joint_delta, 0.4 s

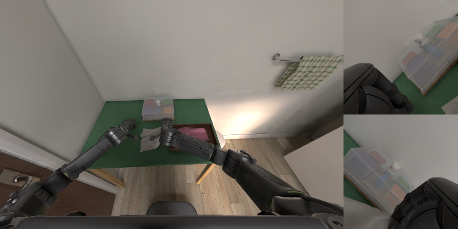R joints 39 12 -71 91 -11 -71 69, 540 42 134, 31 0 -95, 95 11 31, 0, tips 15 33 102, 18 44 104, 6 39 106, -10 38 102, -24 40 92. L joints 15 45 -38 108 4 -49 50, 537 231 134, 31 1 -95, -95 8 -30, 0, tips 10 -35 104, 19 -41 105, 3 -44 105, -11 -42 103, -24 -43 92. Torso joints 851. Base. Head 0 49. Camera 132 1 719, 66 0 -75, 0 -100 0

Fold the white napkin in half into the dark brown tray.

Rt500514495i499494497m499493496r500500500l500500500 L517487485482520491483543t501528500i501469502m500474501r499474501l499475501 B500500500
